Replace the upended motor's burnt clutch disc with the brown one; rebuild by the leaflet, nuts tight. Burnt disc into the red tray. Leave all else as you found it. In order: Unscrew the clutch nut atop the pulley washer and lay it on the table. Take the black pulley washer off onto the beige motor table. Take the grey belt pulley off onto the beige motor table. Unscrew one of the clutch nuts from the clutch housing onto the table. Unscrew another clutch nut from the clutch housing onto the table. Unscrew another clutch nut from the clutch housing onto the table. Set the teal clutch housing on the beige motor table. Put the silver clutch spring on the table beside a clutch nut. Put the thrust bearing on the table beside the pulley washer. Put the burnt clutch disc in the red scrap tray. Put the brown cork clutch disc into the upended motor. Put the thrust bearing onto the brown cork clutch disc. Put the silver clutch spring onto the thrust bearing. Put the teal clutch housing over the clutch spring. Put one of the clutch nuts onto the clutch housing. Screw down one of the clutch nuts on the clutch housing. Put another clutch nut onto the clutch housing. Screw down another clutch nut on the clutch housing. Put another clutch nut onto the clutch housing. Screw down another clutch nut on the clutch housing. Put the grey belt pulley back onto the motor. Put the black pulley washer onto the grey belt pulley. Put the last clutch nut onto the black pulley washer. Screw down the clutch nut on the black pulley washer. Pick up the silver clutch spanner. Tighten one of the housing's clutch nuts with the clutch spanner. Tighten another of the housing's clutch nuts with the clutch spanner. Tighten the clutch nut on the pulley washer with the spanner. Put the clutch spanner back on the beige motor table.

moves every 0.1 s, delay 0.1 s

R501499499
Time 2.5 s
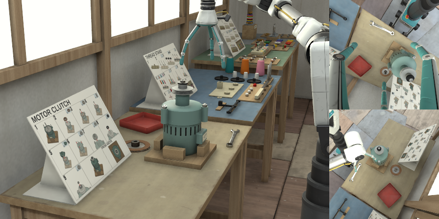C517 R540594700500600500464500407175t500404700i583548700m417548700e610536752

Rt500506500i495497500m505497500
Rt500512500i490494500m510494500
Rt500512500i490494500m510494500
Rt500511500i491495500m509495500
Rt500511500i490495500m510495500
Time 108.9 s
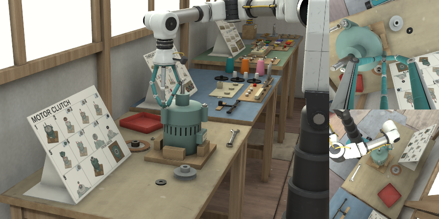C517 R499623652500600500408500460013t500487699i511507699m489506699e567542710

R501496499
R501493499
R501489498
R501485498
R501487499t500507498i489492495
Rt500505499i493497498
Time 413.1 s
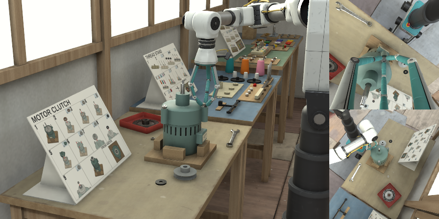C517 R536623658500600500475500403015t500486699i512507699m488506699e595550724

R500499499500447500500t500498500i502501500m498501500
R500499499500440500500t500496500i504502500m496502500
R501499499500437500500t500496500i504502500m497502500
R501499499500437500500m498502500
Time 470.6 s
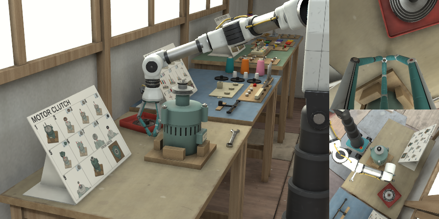C517 R488669706500600499600500508012t500489699i511507699m489507699e571564708

R501446499
R501452498
R501465499500497499500
R500478498500493499500
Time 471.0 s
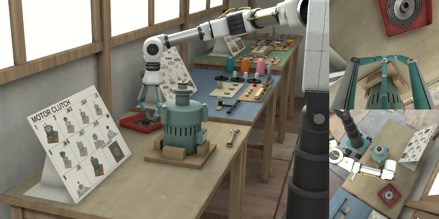C517 R488652706500600500600500508012t500489699i511507699m489507699e574556713

R501486498500488500500
R502489497500483500500
R503487496500479500500
R504485494500477500500
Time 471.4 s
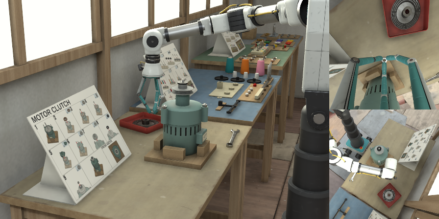C517 R488646706500600500598500521012t500489699i511507699m489507699e575553714

R505483492500477500500
R506481492500477500500
R506480492500477500500
R506480492500477500500
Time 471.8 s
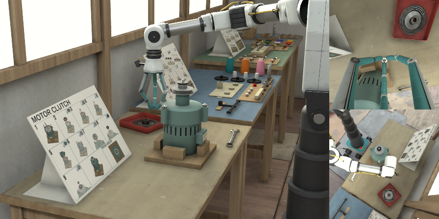C517 R489640704500600500588500547012t500489699i511507699m489507699e576550715

R506481491500477499500
R506480490500477499500e502489503
R506481490500477500500
R507481490500477500500
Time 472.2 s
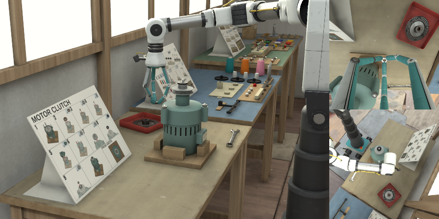C517 R491634701500600500571500570012t500489699i511507699m489507699e578547717

R508481491500477500500
R508481490500477500500
R507482489500477500500
R508482489500477499500
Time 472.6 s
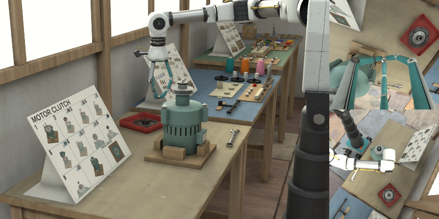C517 R493627698500600500548500588012t500489699i511507699m489507699e580544718

R508483489500477499500
R508482489500477500500
R508482489500477500500t500509498i486493495
R508482489500477500500
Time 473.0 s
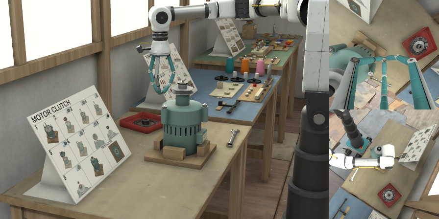C517 R495622695500600500525500597012t500489699i511507699m489507699e581541719

R507483488499477499500
R507483488499477499500
R508482489500477500500
R508482489500477500500
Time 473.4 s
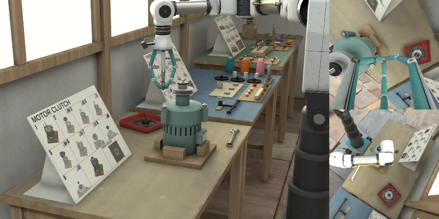C517 R498616691501600500496500600012t500488699i511507699m489507699e582539720

R509482489500477500500
R508483489500477500500
R508483489500477500500
R508482488500477500500
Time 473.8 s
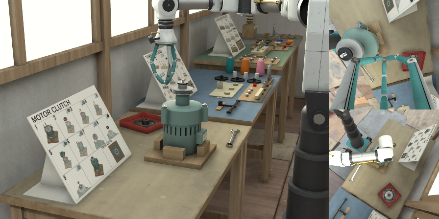C517 R501609687500600500465500594012t500488699i511507699m489507699e583537720

R508482488500477500500
R508483488500477500500e502491501
R508483488500477500500
R508483488500477499500t500510496i488492495m514493494
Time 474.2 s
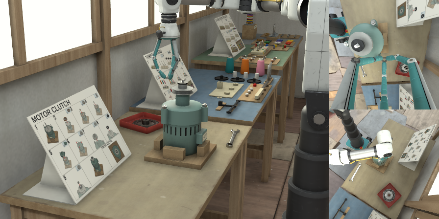C517 R503604684500600500440500580012t500488699i511507699m489507699e584535721

R509484488500477499500
R508483488500477500500
R509484487500477500500
R510485487500477500500
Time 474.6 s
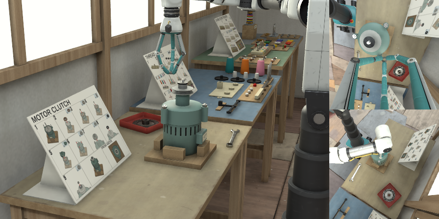C517 R506598680500600500420500559012t500488699i511507699m490507699e584532721

R510487486500477500500
R510489485500477500500
R512491484500477500500t500509497i486493495m513492495
R512492483500477499500
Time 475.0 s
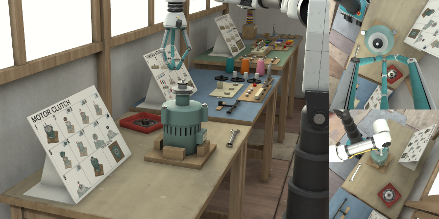C517 R509593675500600500406500534012t500488699i511507699m490507699e585531721

R513494482500477500500
R512496482500478500500
R512500483500479500500
R510506486500482500500
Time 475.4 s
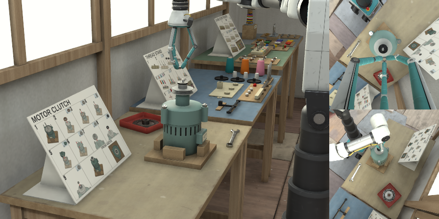C517 R513591670500600500400500510012t500488699i511507699m489507699e584530721

R507513489500487500500
R504518494
R503517497500497499500
R502511498
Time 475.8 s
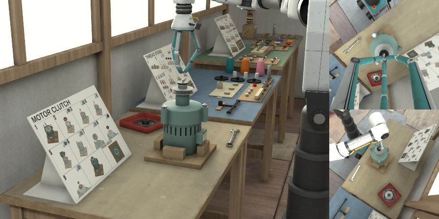C517 R516595666500600500401500489012t500488699i511507699m489507699e584532721

hold
hold
hold
R501499499500497501500
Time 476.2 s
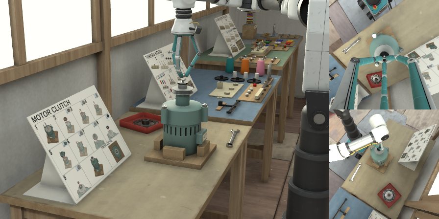C517 R516598666501600500401501488012t500488699i511507699m489507699e584533721

R501500499500494501500e503497501
R501501499500490500500
R501502499500488500500
R501503498500489500500
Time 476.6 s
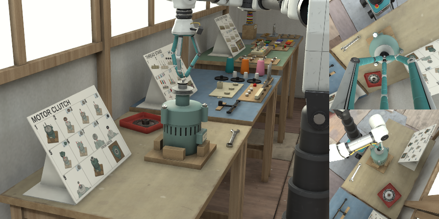C517 R516598666500600500402500482012t500488699i511507699m489507699e585533721

R501504498500491500500
R501506498
R501507499
hold
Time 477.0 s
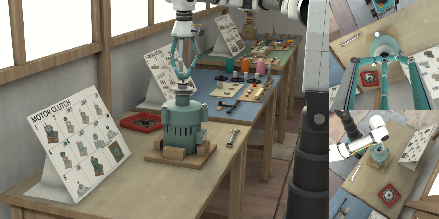C517 R516601666500600500405500470012t500488699i511507699m489507699e585533721

hold
hold
hold
R500499498500505500500
R500499498500513500500
